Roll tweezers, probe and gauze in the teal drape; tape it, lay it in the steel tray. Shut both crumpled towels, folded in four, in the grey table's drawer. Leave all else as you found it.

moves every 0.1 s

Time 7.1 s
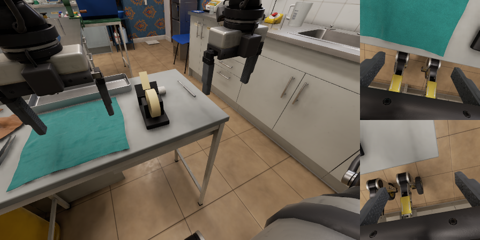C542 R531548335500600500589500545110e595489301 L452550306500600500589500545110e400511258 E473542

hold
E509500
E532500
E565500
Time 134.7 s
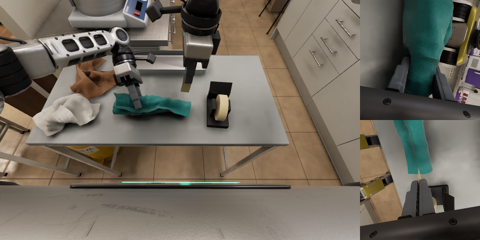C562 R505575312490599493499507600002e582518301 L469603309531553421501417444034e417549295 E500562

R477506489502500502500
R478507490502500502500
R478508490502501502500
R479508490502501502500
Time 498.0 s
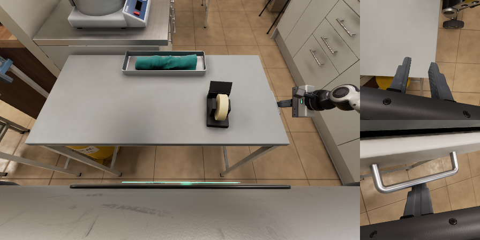C562 R602634334464583544501454589000e625547252 L404565298524597500483504402030e371526230 E500562

R488498501
R488498501
R488498501
R488498501
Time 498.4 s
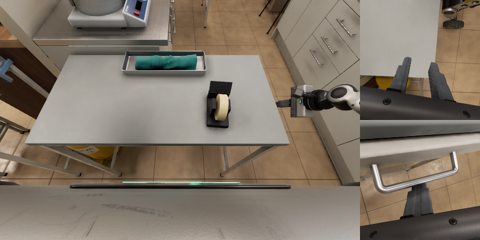C562 R600634334464583544501454589000e625547252 L404565298524597500483504402030e371526230 E500562

R488498501e500498504
R488498501
R488498501
R488498501
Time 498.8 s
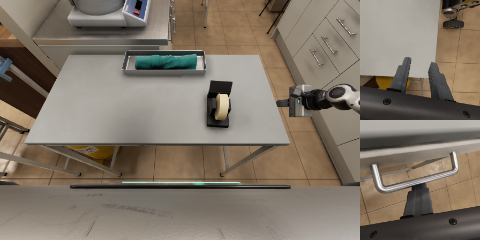C562 R599634334464583544501454589000e625545252 L404565298524597500483504402030e371526230 E500562

R488498501
R488498501
R488498501
R487498501
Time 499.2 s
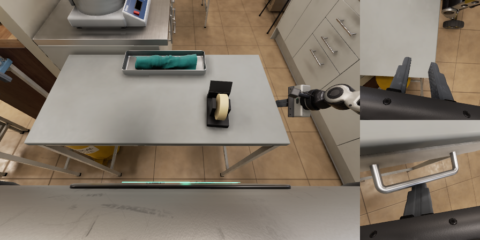C562 R598634334464583544501454589000e625545253 L404565298524597500483504402030e371526230 E500562

R486498501
R484498501
R483498501500498502500
R499499500500499501500
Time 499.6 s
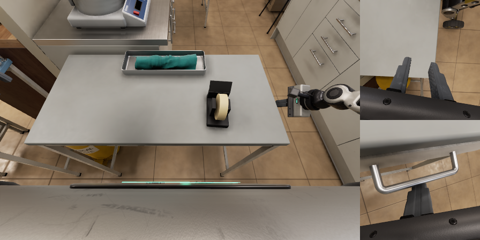C562 R598634334466583544501454589000e625545253 L404565298524597500483504402030e371526230 E500562

hold
hold
hold
R498499500 L501500500
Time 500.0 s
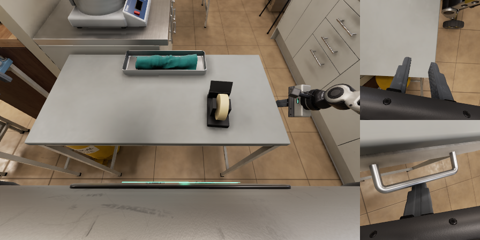C562 R598634334465583544501454589000e625545252 L404565298524597500483504402030e371526230 E500562

hold
R499499500500499502500 L500500500
R501498500500498502500 L499500500
R505496499 L499499499
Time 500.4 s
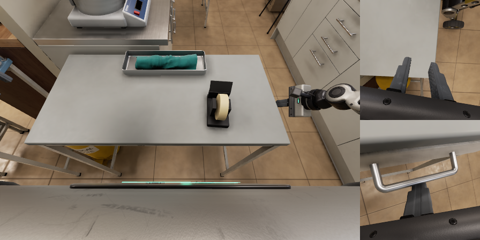C562 R598633334462582543500454589000e625546252 L404565298524597500483504402030e371526230 E500562

R512495497
R517493496500500500540 L500498499500500500540
R520489494500499500540 L500497499500500500540
R520484493500499499540 L500497499500500500535
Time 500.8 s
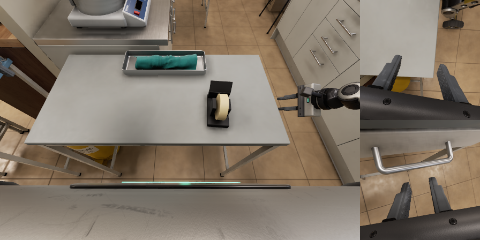C562 R605630333462582543499454589040e627544250 L404564298524597500483504402071e371526230 E500562

R518480492499501498540 L500497498
R514476491498502497500 L500497498
R512473490498501497500 L500497497
R510471489497501497500 L500496497
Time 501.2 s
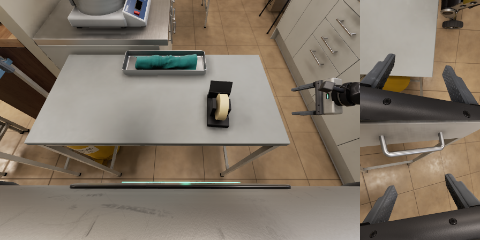C562 R612619329466584541499456590080e630536244 L404563297524597500483504402080e371526229 E500562

R509470490497501497500 L500496497
R508470489497501497500 L499496497
R506471488497501498500 L500496498
R504472487496501498500 L500496498
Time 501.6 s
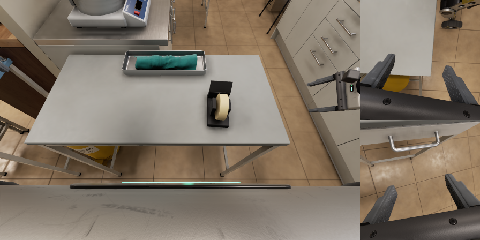C562 R615606323471588538499460592080e631528237 L404561296524597500483504401080e371526229 E500562

R504472487496501497500 L500497497
R503472486496501497500 L500497497
R503473485496501497500 L500496498
R503473486496501497500 L500496498
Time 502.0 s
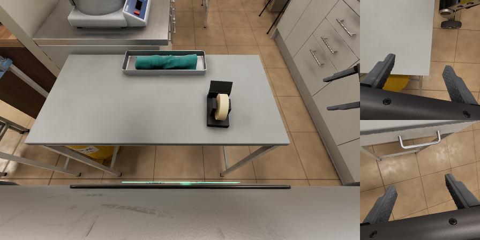C562 R617593317476591533498465594080e632522230 L404559295524597500483504402080e371527228 E500562

R503474486496501498500 L500496497
R502476486496501498500 L500496497
R501480487497500498500 L500497498
R501485490498500498500e499498492
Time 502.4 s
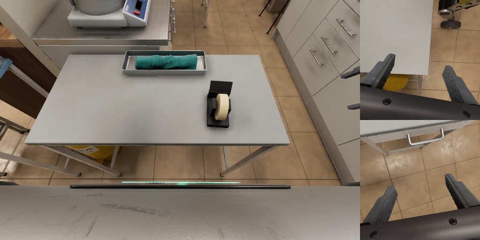C562 R618583311480594528499471596080e631517225 L404558294524597500483504402080e371527227 E500562

R501490494498500499500 L500499499
R501494497
hold
hold
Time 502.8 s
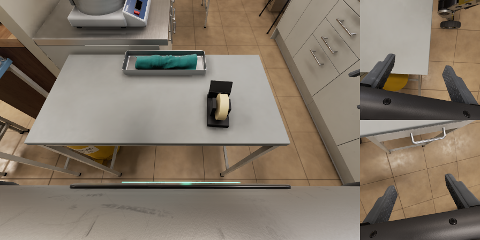C562 R618580309481594527498472596080e631517223 L404557293524597500483504402080e371527227 E500562

hold
hold
hold
hold
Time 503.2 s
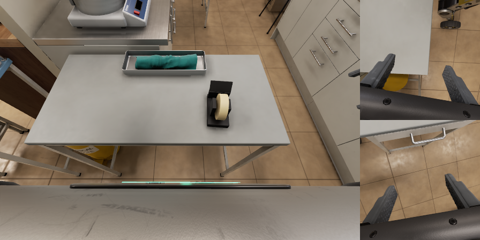C562 R618580309481594527498472596080e631517223 L404557293524597500483504402080e371527227 E500562

hold
hold
hold
hold
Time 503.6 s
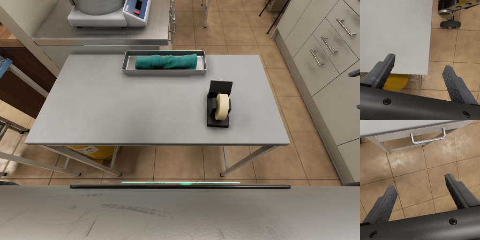C562 R618580309481594527498472596080e631517223 L404557293524597500483504402080e371527227 E500562

done
